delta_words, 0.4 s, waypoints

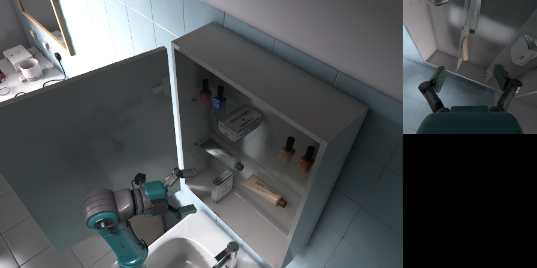R -24 748 501, 92 20 34, 5 -92 39, 96. Camera 2203, -1 73 68, 100 1 0

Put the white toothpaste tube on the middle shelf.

done
